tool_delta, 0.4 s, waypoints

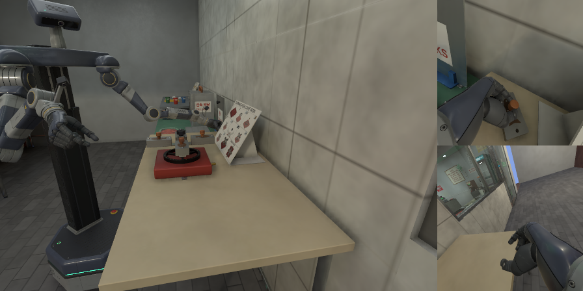R -388 201 630, 81 58 7, 9 0 -100, 23, tips 15 21 125, 15 74 126, 6 44 74, -10 40 66, -21 39 60. L 43 408 1501, 64 57 -51, -63 1 -78, 8, tips 15 -30 124, 15 -62 125, 6 -44 69, -10 -40 62, -21 -40 56. Base. Camera 443, 0 33 95, 100 0 0

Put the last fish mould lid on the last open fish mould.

R500500500500500500499t500500500i500500500m500500500r500500500l501500499 L506506472500500500492t502481494i503519493m500500496r500499496l500500498 B500500500
